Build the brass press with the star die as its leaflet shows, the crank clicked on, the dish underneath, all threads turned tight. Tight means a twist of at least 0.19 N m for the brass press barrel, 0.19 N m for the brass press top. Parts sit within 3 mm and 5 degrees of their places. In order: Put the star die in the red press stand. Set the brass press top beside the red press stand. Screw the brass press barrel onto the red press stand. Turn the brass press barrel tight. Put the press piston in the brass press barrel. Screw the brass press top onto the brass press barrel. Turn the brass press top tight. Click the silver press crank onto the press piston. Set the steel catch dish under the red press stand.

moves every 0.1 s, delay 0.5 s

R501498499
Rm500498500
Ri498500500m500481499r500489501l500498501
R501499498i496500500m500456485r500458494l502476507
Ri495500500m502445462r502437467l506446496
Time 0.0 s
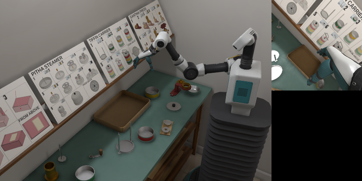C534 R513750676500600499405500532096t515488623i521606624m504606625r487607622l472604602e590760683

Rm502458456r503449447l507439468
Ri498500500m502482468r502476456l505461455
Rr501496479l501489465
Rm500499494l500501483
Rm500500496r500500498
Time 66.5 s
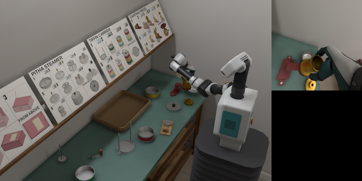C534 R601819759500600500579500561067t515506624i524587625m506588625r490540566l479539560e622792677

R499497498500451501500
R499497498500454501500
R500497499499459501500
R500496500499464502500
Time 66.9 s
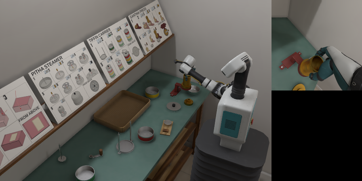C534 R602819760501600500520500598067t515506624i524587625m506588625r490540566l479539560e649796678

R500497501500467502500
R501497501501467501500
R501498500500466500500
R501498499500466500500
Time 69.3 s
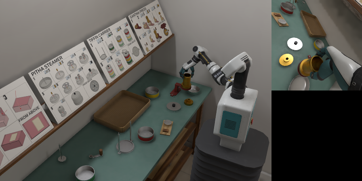C534 R601819760501600500401500488055t514510625i524579626m506579626r490540566l479539560e646775689

R501497497500534500500r500500497l500500498
R501497497500534500500
R501497497501534501500r500501497l500501498
R500497497501533501500
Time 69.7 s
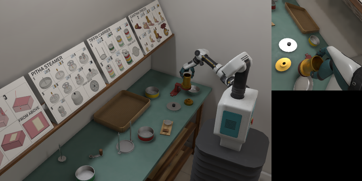C534 R601819760500600500401500513052t514512624i524579625m506580625r490540563l479539556e660777687

R500497497500537500500
R500497497500544500500t505522497r499501499l500501499
R500498498500550500500
R500497498500553500500
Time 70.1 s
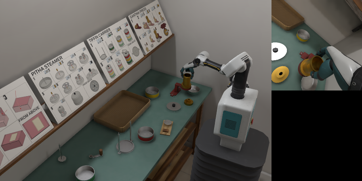C534 R601819760501600499417501556052t513512624i524579625m507579625r490540559l479539554e674772685

R500497498500553500500r500501499l500501499
R500497498501554500500
R499497497500553499500
R499497497500550499500
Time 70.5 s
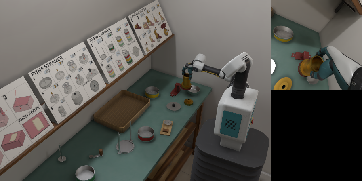C534 R602819760500600500460500591052t514513624i524579625m507580625r490541557l479541552e672780683

R498497497500539499500t501516498i499491499m499492498r500501500
R499497497501504499500t500505500i500498500m500497500r500501500
R499497498500471500500t500498500i500501500m500501500r500499500
R501497499500454500500t501496500i500503500m501503500r500499500
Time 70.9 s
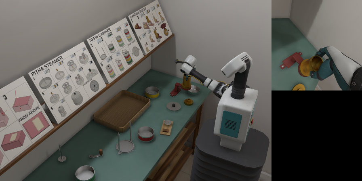C534 R602819760499600500536501593052t516512625i524579625m507579625r490542556l478542551e643797677

R501497499500448500500t500494500i500505500m500505500l500500501
R500498498500446500500t500493500i500508500m500507500r500499502l500499501
R499498498500447501500t499496500i500505500r500499506l501498505
R499497498500448501500t500499500l500499503
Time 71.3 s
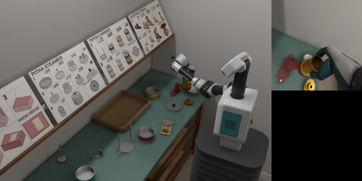C534 R602819759500600500573500568052t515512625i524580625m506580625r490543556l478542551e626794676

R500496498500450501500i499500500l501498505
R500496499500456501500t500501500r500500502l500499504
R499496500500463501500r500500502l501499504
R500497501500467501500r500500502
